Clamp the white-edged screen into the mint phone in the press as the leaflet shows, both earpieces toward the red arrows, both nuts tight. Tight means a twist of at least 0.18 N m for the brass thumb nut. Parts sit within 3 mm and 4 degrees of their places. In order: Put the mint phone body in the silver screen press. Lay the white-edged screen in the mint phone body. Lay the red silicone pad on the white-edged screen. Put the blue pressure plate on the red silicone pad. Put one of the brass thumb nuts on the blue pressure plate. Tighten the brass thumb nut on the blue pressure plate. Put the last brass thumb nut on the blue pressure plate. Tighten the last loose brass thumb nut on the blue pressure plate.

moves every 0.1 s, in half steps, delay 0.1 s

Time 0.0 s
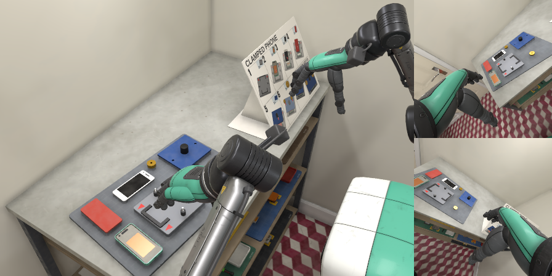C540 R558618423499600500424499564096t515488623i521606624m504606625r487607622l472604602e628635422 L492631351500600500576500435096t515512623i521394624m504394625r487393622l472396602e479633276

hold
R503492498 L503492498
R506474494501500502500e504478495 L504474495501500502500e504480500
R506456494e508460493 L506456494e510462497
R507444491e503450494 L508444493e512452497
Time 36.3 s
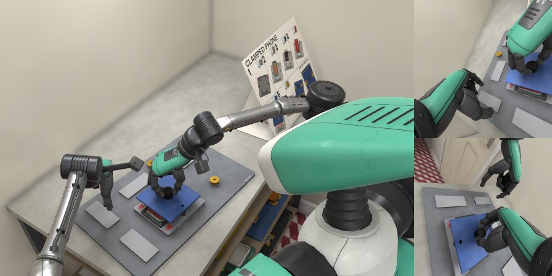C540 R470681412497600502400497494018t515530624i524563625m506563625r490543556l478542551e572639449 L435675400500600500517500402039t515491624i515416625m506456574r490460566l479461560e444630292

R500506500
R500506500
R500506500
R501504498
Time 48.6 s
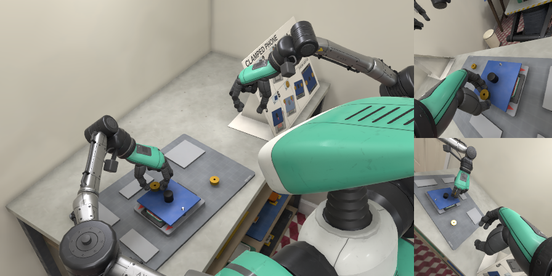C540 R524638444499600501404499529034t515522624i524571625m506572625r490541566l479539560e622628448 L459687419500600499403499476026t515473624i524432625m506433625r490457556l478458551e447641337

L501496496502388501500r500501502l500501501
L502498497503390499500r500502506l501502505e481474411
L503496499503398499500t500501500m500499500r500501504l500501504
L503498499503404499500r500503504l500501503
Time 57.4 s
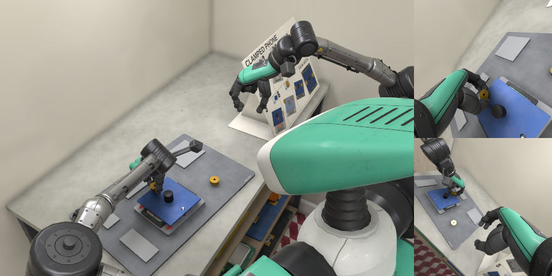C540 R523637444499600501404498529034t515522624i524571625m506572625r490541566l479539560e622629448 L460687418500600498539499408021t515470624i523435626m506435626r490459557l478459552e446618318

L498500499501582498500r500499499l500499499
L497500501501580498500
L497500501499580497500e487562506
L496500499499584497500e489574524
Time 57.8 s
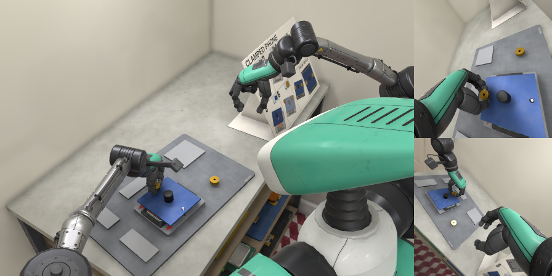C540 R524638444499600501404498529034t515522624i524571625m506572625r490541566l479539560e622628448 L460687418499600499472499404021t515471624i523435625m506435626r490458556l478458551e443630313

L496500499498592499500
L497500501498602499500
L497500501498608499500
L499500502499602497500t499493498i500504499m500504499r500499500e529514595
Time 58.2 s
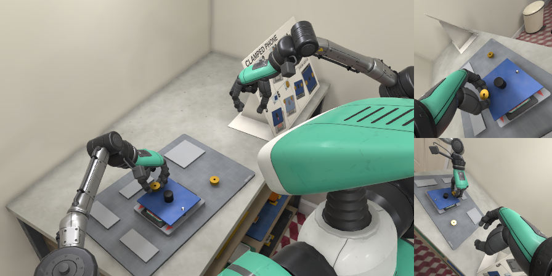C540 R524638444499600501404498529034t515522624i524571625m506572625r490541566l479539560e622629448 L459687418499600499421499439021t516470624i524435626m506435626r490458556l478458551e442638322

L500500500499578497500t500498500i500501500m500501500r500499500
L500500500500548500500t500501500i500499500m500499500r500501500
L500500500499522502500t500501500i499499500m500499500r500501500
Lt500502500i500498500m500498500
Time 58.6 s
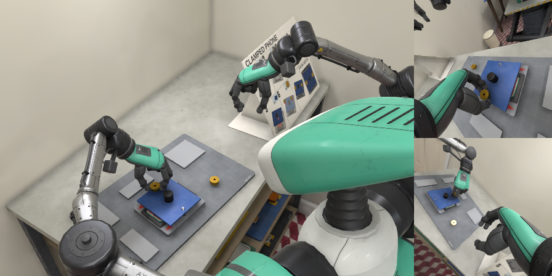C540 R524638444499600501404499529034t515522624i524571625m506572625r490541566l479539560e622628448 L459687419500600500401500484023t516472624i524434626m506434626r490458556l478458551e447641337

Lt500502500i500497500m500497500
Lt500504500i500496500m500496500
Lr500500501l500501501
Lt499502500i500499500r500502503l501503503
